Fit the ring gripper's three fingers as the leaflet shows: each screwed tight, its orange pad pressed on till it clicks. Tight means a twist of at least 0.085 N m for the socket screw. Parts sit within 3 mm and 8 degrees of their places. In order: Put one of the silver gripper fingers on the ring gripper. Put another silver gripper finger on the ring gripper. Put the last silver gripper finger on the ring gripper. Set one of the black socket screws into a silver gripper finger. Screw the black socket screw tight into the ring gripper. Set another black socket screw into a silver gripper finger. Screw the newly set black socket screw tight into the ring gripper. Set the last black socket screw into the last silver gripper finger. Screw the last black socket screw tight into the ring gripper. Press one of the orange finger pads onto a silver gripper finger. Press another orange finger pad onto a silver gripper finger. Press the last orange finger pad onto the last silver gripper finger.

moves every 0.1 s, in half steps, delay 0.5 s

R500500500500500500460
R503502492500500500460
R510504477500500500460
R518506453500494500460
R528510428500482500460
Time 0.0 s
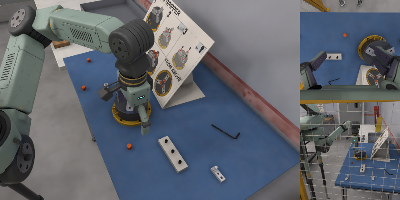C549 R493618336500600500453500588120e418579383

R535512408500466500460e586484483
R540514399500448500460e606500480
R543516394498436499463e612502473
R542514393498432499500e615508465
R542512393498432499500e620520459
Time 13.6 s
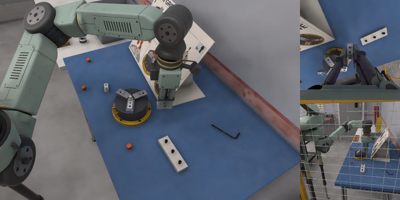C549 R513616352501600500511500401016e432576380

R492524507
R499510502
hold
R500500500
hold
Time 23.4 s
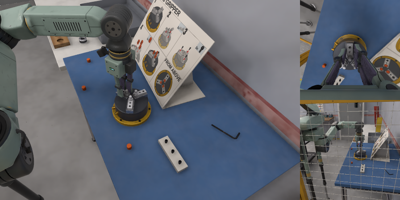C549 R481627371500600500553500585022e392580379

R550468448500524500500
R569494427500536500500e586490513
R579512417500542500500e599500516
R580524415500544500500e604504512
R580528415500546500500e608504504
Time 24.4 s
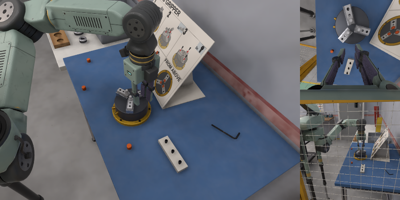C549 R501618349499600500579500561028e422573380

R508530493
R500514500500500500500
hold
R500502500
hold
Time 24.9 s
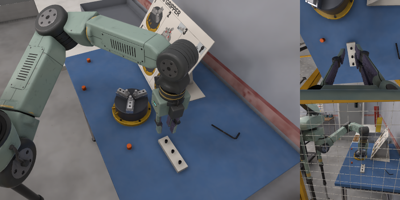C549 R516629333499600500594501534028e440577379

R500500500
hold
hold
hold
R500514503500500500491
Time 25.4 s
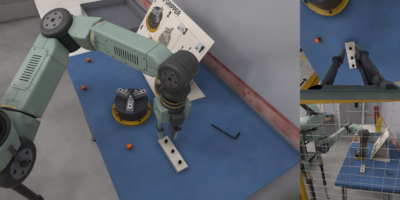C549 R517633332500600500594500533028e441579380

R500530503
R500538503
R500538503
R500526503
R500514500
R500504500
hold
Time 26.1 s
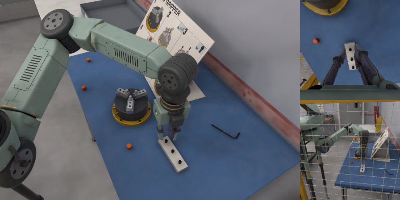C549 R517636332500600500594500533022e441580380

R500500500500500500488
hold
hold
hold
hold
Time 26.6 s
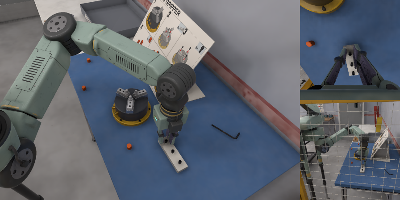C549 R517642333500600500594500533019e441583381

hold
R500500500500500500497
hold
hold
hold
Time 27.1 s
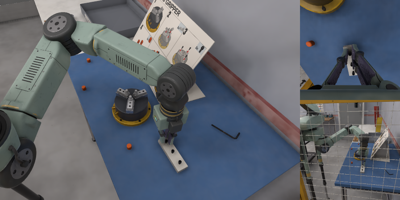C549 R517642333500600500594500533009e441583381

hold
R499486502
R498466503
R493442515500496500500
R484424531500492500500e468476498
R471424558500484500500
R461434581500480500500
R451448596500476500500
R449458599500476500500
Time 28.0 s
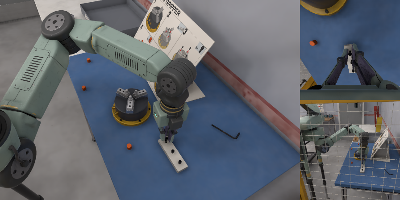C549 R517637333500600500594500533009e441581381

R449468602500476500500e429504504
R450478601502478501500e438508502
R460500578500486503500
R473516555502492501500
R488520526
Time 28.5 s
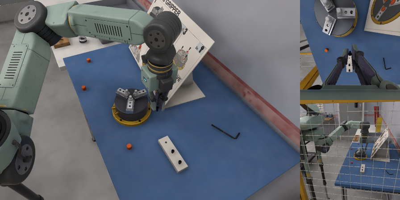C549 R508620352500600500587500548009e425576381

R495516509
R500510500
hold
hold
hold
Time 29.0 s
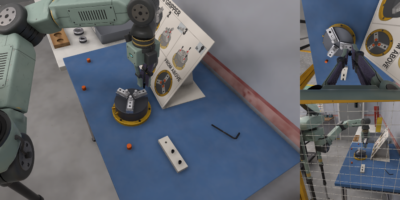C549 R498618373500600500580500560009e411578382

hold
R500502500
R500506500
R500510500
R500512500
R500512500
R500512500
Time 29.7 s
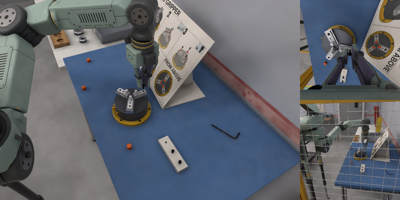C549 R497620373500600500580500560009e410579382

R500512500
R500510500
R500510500
R500508500
hold
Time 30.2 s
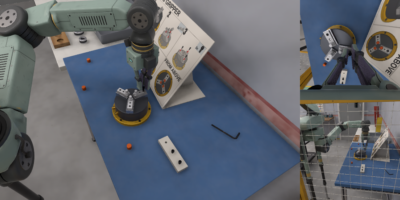C549 R497623373500600500580500560009e409580383

hold
R502500501500548500500
R506500502500598500500
R507500500499618502500e514524511
R507500500500622500500e512516507
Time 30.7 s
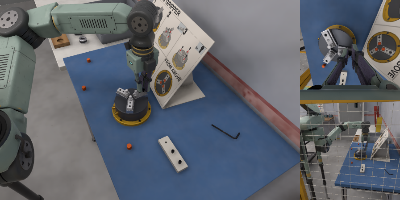C549 R497625373500600500580500560009e409581383

R507500498500622500500e507500500
R507500498500624500500e507502500
R506500495498622499500e504496498
R505500494498620499500e504502501
R503500492500620500500e503496500
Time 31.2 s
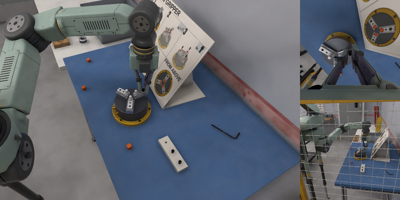C549 R498625373500600500600500497009e411585385

R502500494500616500500e504500501
R501500496500578500500
R501500498500534500506
R502500501498466499500
R499500504498410499500
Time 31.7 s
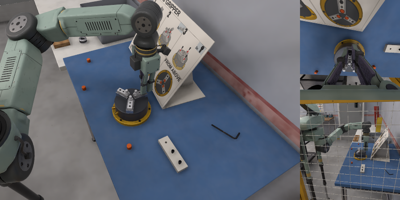C549 R500625372500600500530500405009e413585385

R497500508500382500500
R495500506500380500500
R496500505500380500500e489476489
R495500504500378500500e492488494
R493498502500376500500e494504501
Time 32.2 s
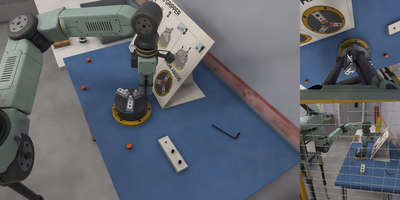C549 R500625372500600500516500401015e414585385

R492498501500380500500e491492495
R493500500500380500500e491498498
R494500498500386500500e492494497
R497500498500422500500e494496498
R498500499500470500492
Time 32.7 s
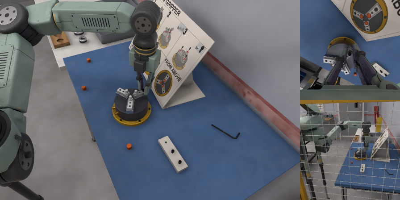C549 R499625373500600500596500471015e410577382

R502500501500534500500e509526512
R506500502500590500500
R507502500499616502500
R508502499500622500500
R507502498500624500497e510518507
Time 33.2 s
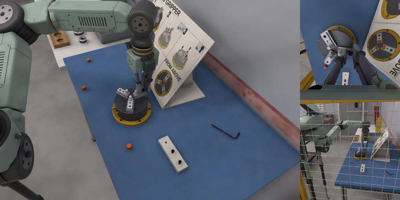C549 R497625373500600500582500557015e408576381

R508502496498624499500e508508503
R506502495500622500500e503498500
R505502494500620500500e506506502
R503502492500620500500e503498500
R503502492498614499500e502504501
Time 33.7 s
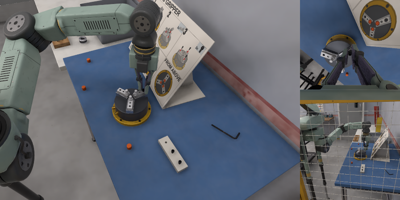C549 R499625373500600500597500475009e412585385

R501502496498578499500
R501500498497532500506
R500500500499464502500
R499500504500410500500
R497500508501384498500
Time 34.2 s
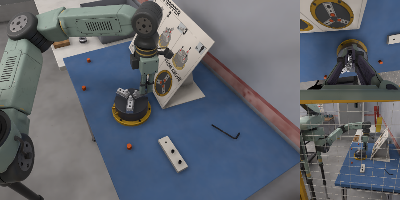C549 R500625372500600501510501401009e413585385

R495500506500380500500
R496498505500378500500e487472487
R495498504500378500500e489488494
R493500502500380500500e492504501
R493500502500378500500e491498498
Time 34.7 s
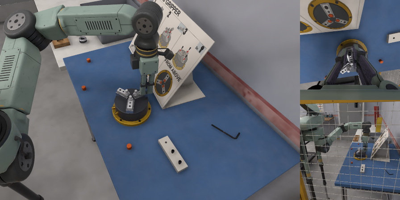C549 R500625372500600500537500407015e413583384

R493500500500378500500e492504501
R494500498500386500500e492494497
R497500498500420500500
R498500499500468500492
R502500501500534500500
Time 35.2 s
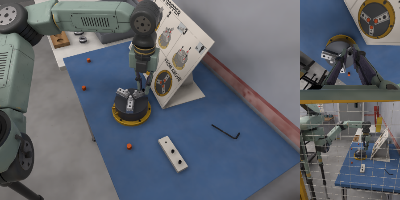C549 R499625373500600500600500492015e410577382

R506500502500592500500
R507500500500616500500
R507500500500622500500e520548520
R507500498500624500497e516536515
R508500496500624500500e511514506
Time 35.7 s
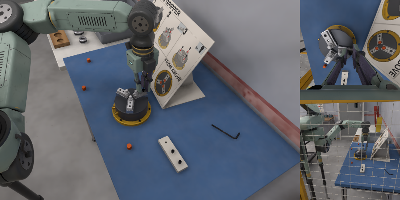C549 R498625373500600500588500548010e408577381

R506500495498624499500e504502501
R505500494498622499500e506498499
R503500492500618500500e505510504
R503500492500616500500e503500500
R502500494498580499500e498496499
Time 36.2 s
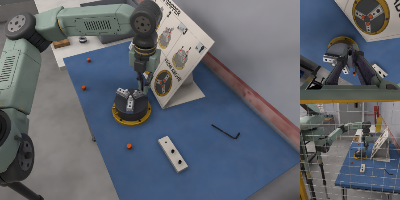C549 R499625373499600500589501454009e412585385

R502500497498532499506
R502500501498464499500
R499500504500410500500
R497500508500384500500
R495500506500378500500
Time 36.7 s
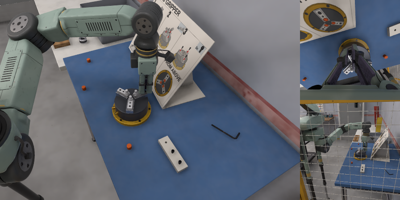C549 R500625372500600501498501400009e413585385

R495500506500376500500e489482491
R495498504500378500500e491498498
R494500501498380499500e494504501
R493500500500380500500e493506502
R493500500500380500500e493500500
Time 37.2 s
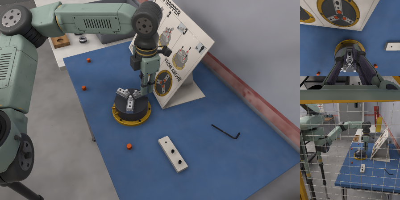C549 R500625372500600500556500417015e412580383

R493500500500384500500e494504501
R496500499500422500500e498510503
R498500499500462500500
R500500500500486500500
hold
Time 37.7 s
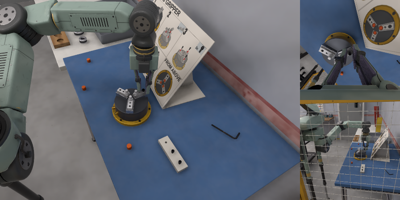C549 R498625373500600500599500515015e409577382

hold
R503500500500550500492
R504500501500598500500
R506502502500620500500
R507502500500620500500e517526511
